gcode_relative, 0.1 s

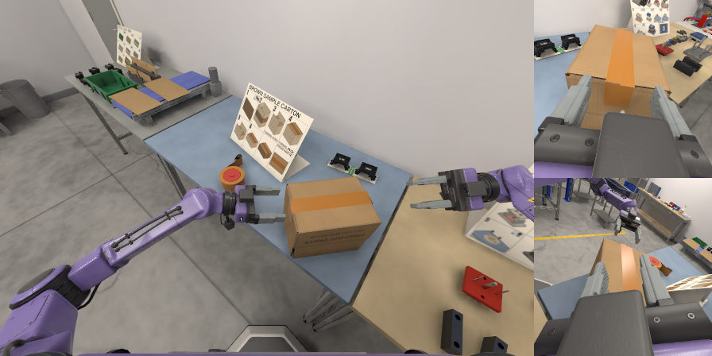R 419 -360 304, -4 99 -14, 81 11 58, 44. L 453 -31 210, 12 -97 -21, -99 -13 0, 80. Base. Head 0 49. Camera 128 0 693, 66 0 -75, 0 -100 0

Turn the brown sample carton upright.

T1 G91 G1 X10.0 Y-0.8 Z-17.9
T2 G91 G1 X0.0 Y1.0 Z-8.7 A0.0 B0.0 C0.3 S80.1
